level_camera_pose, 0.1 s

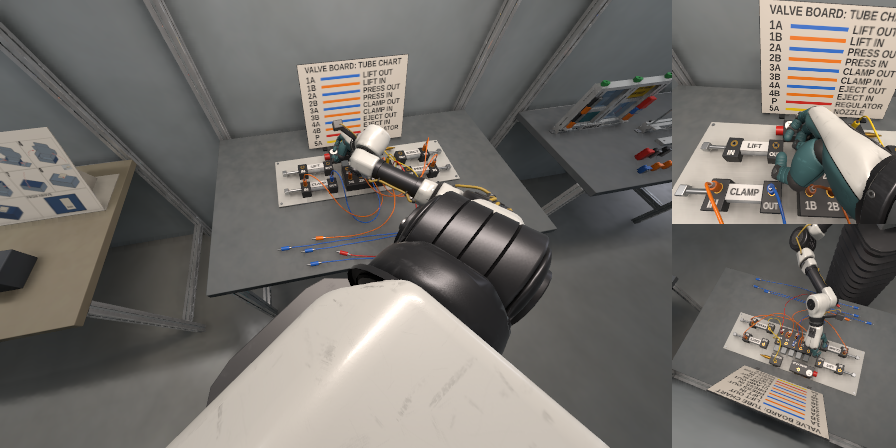R -9 571 604, -54 84 4, 8 0 100, 10, tips 18 29 107, 18 64 107, 6 44 74, -10 40 66, -21 39 60. Base. Head -45 60. Camera 695, 0 87 50, 100 0 0
R498643401446584504508500600010t500500500i500500500m500500500r500500500l500500500 B500500500 E500500

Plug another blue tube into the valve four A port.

Rt500500501i500499500 B515547531
